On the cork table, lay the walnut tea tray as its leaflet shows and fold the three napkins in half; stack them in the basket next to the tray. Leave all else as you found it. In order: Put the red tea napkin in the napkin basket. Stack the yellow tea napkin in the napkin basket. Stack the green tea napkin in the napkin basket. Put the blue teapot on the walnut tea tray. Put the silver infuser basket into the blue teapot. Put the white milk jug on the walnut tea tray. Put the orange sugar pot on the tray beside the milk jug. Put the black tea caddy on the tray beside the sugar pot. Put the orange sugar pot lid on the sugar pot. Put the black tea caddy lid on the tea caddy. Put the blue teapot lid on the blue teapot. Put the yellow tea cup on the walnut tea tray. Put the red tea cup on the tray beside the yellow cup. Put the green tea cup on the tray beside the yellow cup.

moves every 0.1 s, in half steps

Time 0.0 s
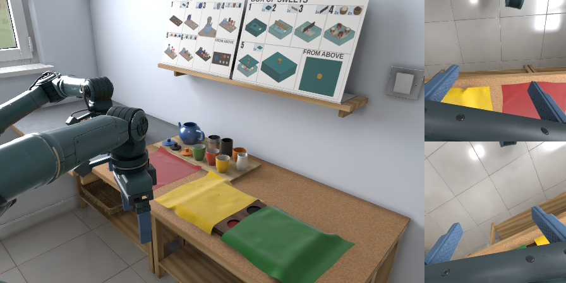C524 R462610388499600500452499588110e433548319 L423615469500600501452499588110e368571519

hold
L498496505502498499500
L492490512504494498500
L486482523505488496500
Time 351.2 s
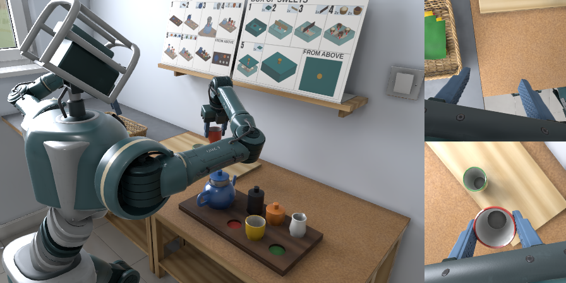C524 R502621539490595529594500533054e524592454 L406607563523597511545499411077e328588543

R507446440
R509452440498498501500
R509466435498498501500
R511482430500496500500
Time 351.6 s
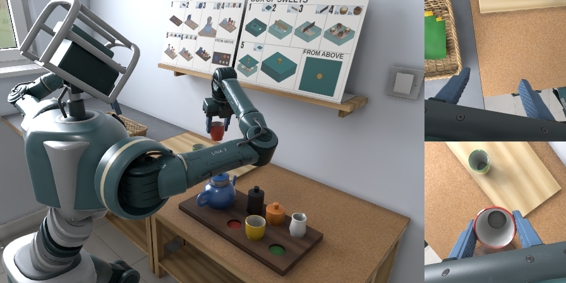C524 R504612525490595529594500535054e530589444 L406607563523597511545499411077e328588543

R513492425
R511500421498496501500
R511502421
R511502421498496501500
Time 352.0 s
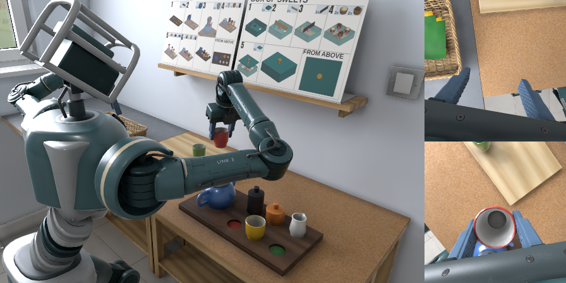C524 R507611507489595529593500537054e537591429 L406607563523597511545499411077e328589543

R511502421
R511502421498496501500
R512500423
R512502423500496500500
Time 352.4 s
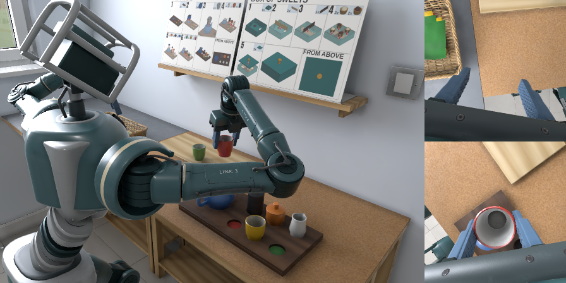C524 R510611490488595529592500539054e540593413 L406607563523597511545499411077e328589543

R511502421500496500500
R511500421498496501500
R511500421498496501500
R510502424
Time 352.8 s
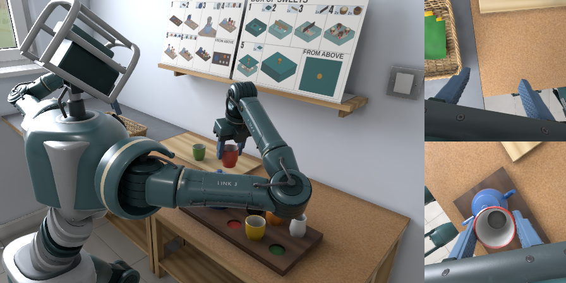C524 R513611472487595528591500542054e540594395 L406607563523597511545499411077e328589543

R511508425500496500500
R510518428
R509532435497498499500
R508546442497498499500
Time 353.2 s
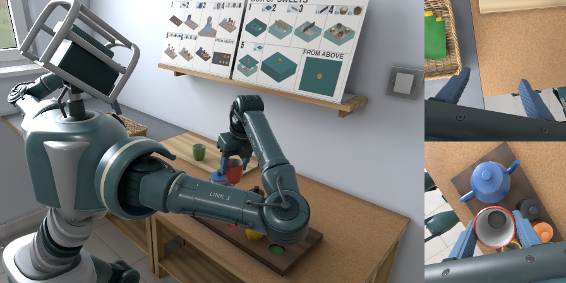C524 R515617457487595528590500544054e534595376 L406607563523597511545499411077e328589543

R508556448
R509560455500498500500
R505566472
R502572488
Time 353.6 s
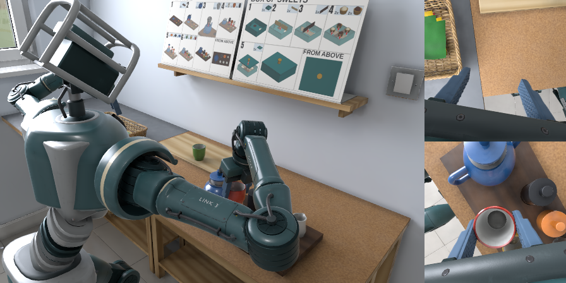C524 R516631449486595528589500545054e526594361 L406607563523597511545499411077e328588543

R501568497
R502560499
R500544500
R500530500
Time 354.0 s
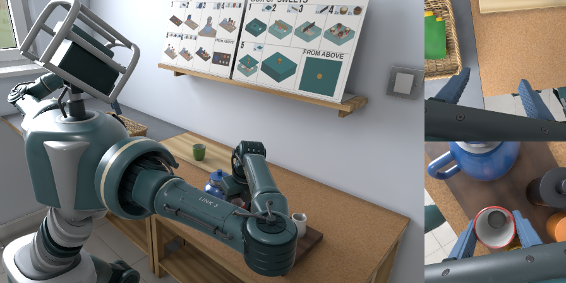C524 R516643449486595527589500545054e524595358 L406607563523597511545499411077e328588543

R500514500
R500504500
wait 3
R500500500
R499502503
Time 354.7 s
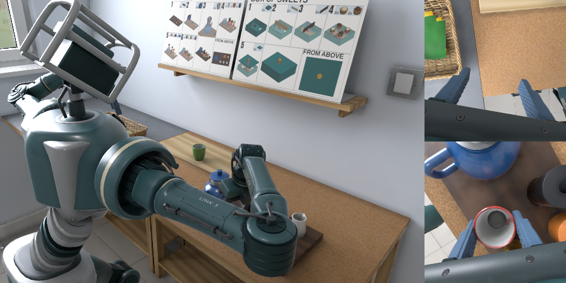C524 R516645449487595528589500545054e524595358 L406607563523597511545499411077e328588543

R499504503
R498506501499502503500
R500506500
R500506500500500500500
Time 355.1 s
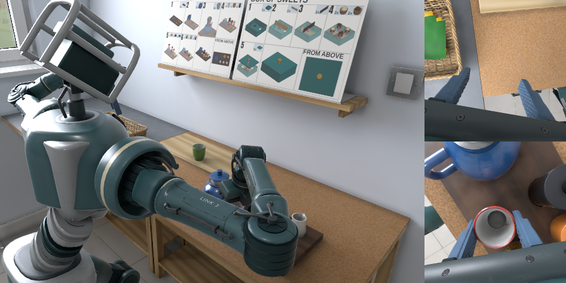C524 R516646449486595527590501544054e524595359 L406607563523597511545499411077e328588543

R500506500
R500508500
R500508500
R500506500
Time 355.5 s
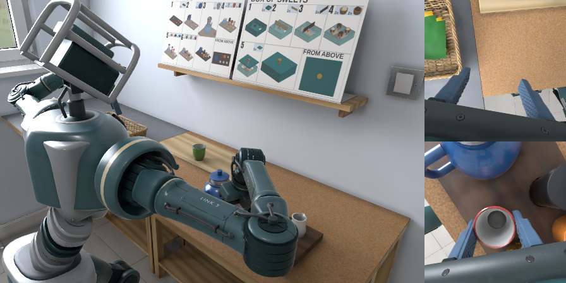C524 R516648449486595527590500544054e524595359 L406607563523597511545499411077e328588543

R500506500
R500506500
R500506500
R500508500
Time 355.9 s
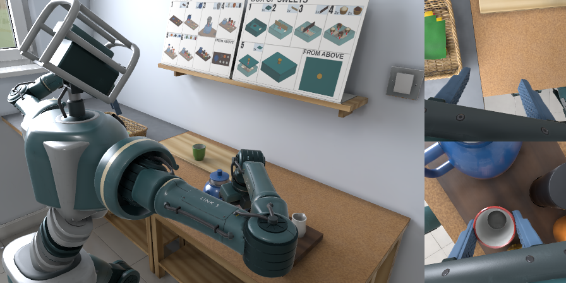C524 R516649449486595527590500544054e524595359 L406607563523597511545500411077e328588543

R500500500
hold
hold
hold
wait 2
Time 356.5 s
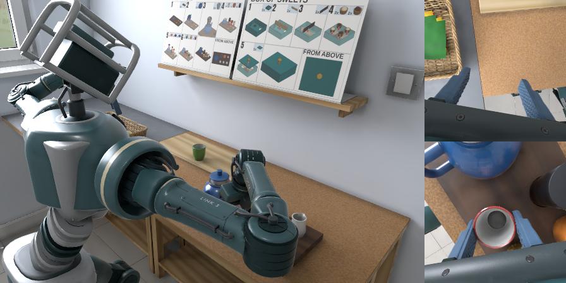C524 R516649449486595527590500544054e524595359 L406607563523597511545499411077e328589543

R500500500500500500510
R500500500500500500507
hold
hold
R500500500500500500511
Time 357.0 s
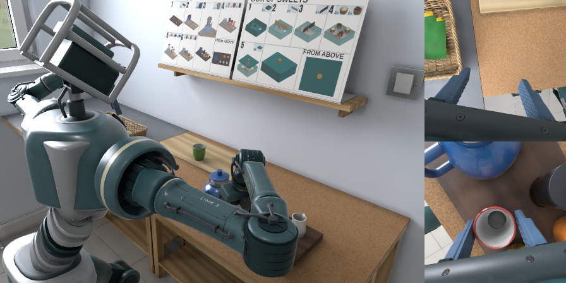C524 R516649449486595527590500544061e524595359 L406607563523597511545499411077e328588543

hold
hold
hold
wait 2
R500498500
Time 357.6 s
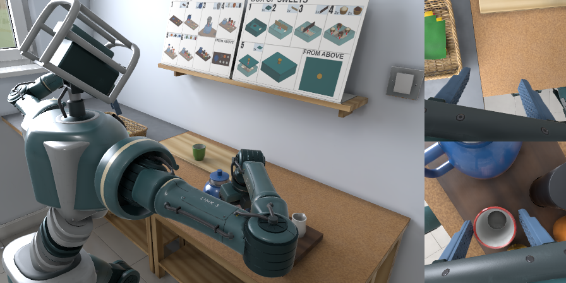C524 R516649449486595527590500544072e524595359 L406607563523597511545499411077e328588543

R499492498
R501484497
R501476497
R501468497
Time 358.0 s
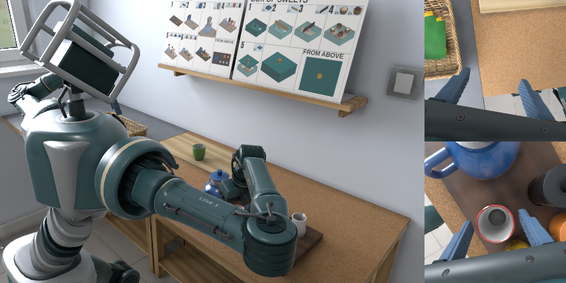C524 R516645449486595527590500544072e524595358 L406607563523597511545499411077e328588543

R501464497
R503462497
R501466497
R501472497
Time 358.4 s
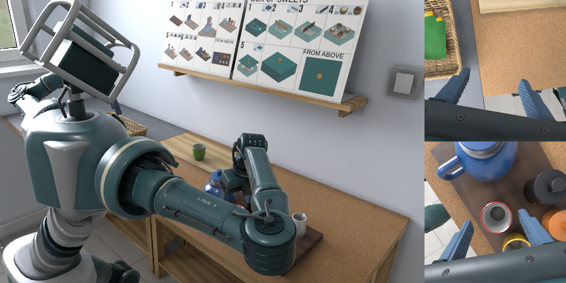C524 R517637448486595527590500544072e524594358 L406607563523597511545499411077e328588543

R501478497
R502486499
R500494500
hold
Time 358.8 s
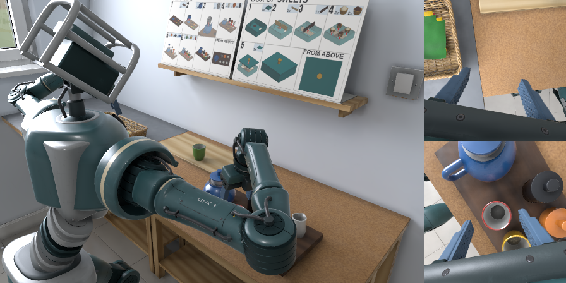C524 R517634448486595527590500544072e524594358 L406607563523597511545499411077e328588543

hold
R499490507
R497476514
R494462522500502500500
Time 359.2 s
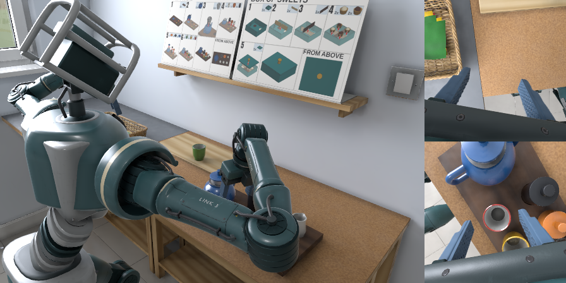C524 R516630450486595527590500544072e526595361 L406607563523597511545500411077e328588543

R490452533500504500500
R487448545500504500500
R485452557501506502500
R484464568503506501500
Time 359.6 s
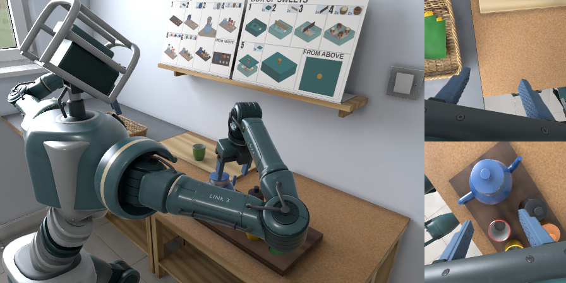C524 R513619461487595528591501541072e534598375 L406607563523597511545500411077e328588543

R481478576502506499500e532498595
R478482579502508499500e526496595
R479484581503508501500
R479490581503508501500
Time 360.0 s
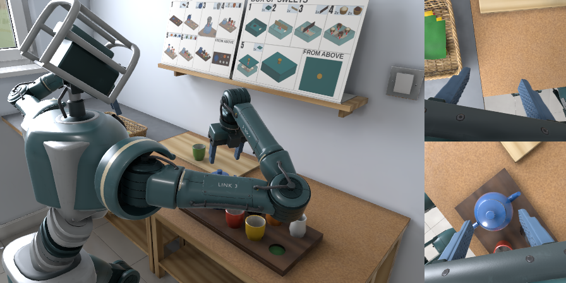C524 R509616476488595530593500536072e540597397 L406607563523597511545500411077e328589543

R479496581502508499500
R479500583502508499500
R479504583503508501500
R479504581503508501500
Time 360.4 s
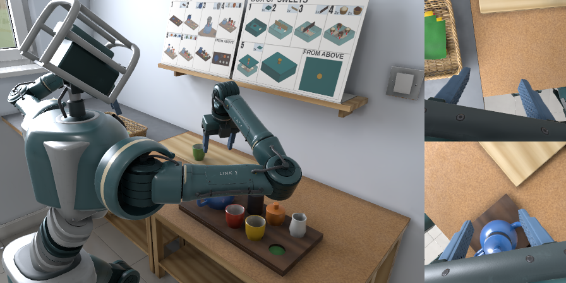C524 R503616497490595531596500530072e539597417 L406607563523597511545500411077e328589543

R479504581503508501500
R479506583503508501500
R479508583502508499500
R480510580502508499500
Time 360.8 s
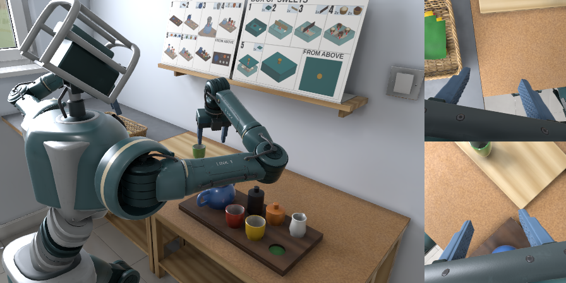C524 R498617515492594532597500524072e535596434 L406607563523597511545500411077e328589543

R480516579
R480524579503502501500
R480528579503502501500
R481530576502502499500
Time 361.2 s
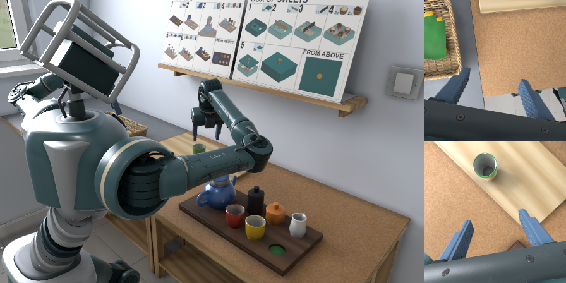C524 R493623532492594533598500521072e528596448 L406607563523597511545500411077e328589543

R481528576502502499500
R481530578
R481532576
R483536562503502501500
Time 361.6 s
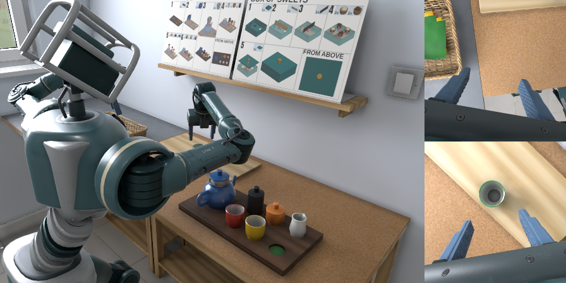C524 R488630549493594533598500520072e518596461 L406607563523597511545500411077e328589543

R488538547
R495534533
R498526520
R498514510500500500500
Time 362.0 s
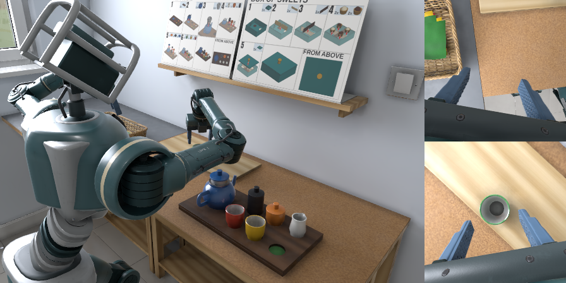C524 R487636555493594534598500520072e512599465 L406607563523597511545500411077e328589543

hold
hold
hold
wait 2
R500504500
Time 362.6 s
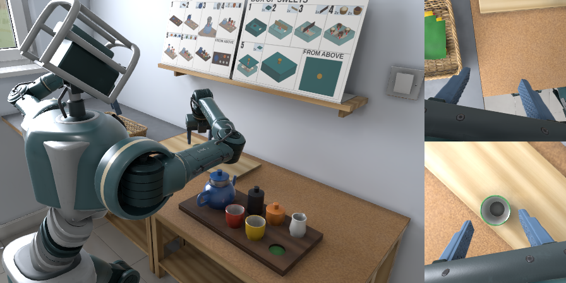C524 R487636555493594534598500520072e512599466 L406607563523597511545499411077e328589543

R501506502
R502510504
R500510504
R500510504
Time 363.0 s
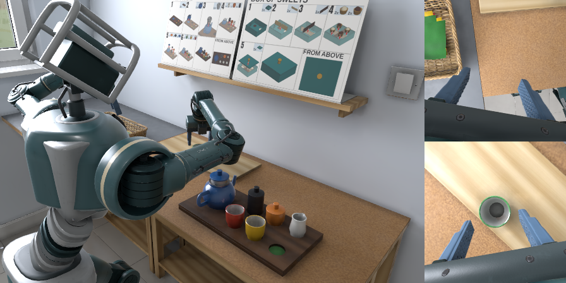C524 R487638556493594533598500520072e511600466 L406607563523597511545499411077e328589543

R499510503
R499512503
R500510504
R500510504
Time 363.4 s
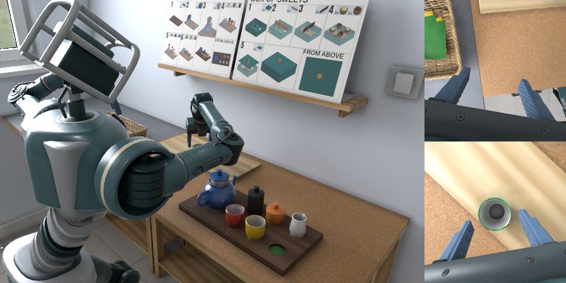C524 R487641557493594533598500520072e511601466 L406607563523597511545499411077e328589543

R500510504
R500510504
R497510503
R497512503
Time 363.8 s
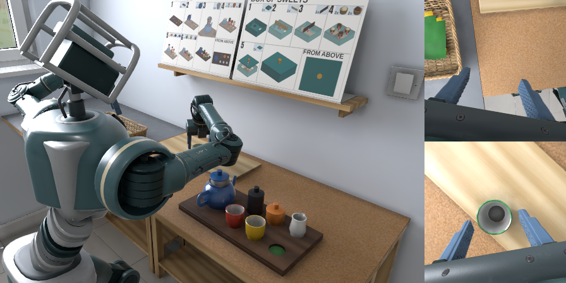C524 R487643558493594533598500520072e510602467 L406607563523597511545499411077e328589543

R500512504
R502510504
R500510504
R500510504
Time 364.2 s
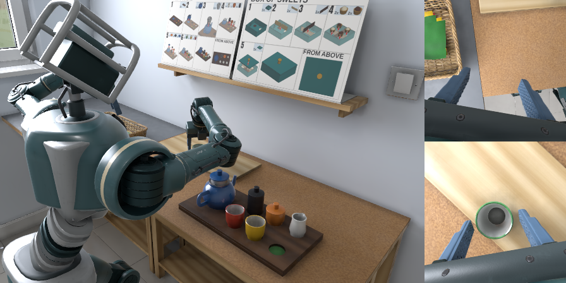C524 R486645559493594534598500520072e509603468 L406607563523597511545500411077e328589543

R499510503
R499510503
R500510504
R500512504
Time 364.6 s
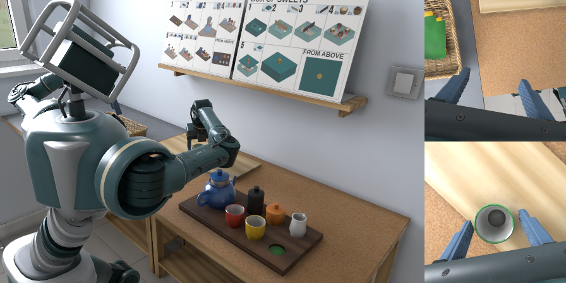C524 R486647559493594533598500520072e508604468 L406607563523597511545500411077e328589543

R500510504
R499508503
hold
R500502500
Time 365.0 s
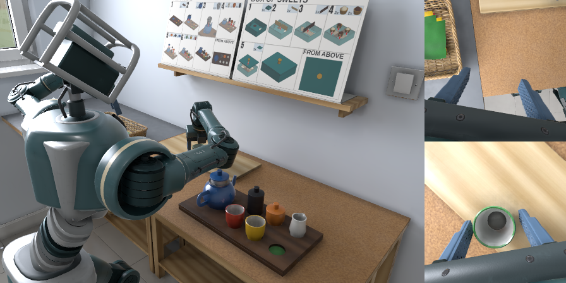C524 R486649560493594533598500520072e507604468 L406607563523597511545499411077e328589543

hold
hold
R500500500500500500490
hold
hold
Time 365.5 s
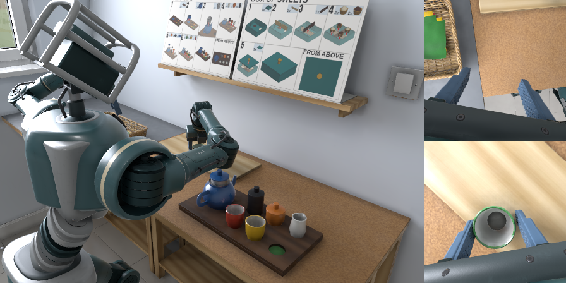C524 R486649560493594534598500520062e507604468 L406607563523597511545499411077e328589543

hold
R500500500500500500491
hold
hold
hold
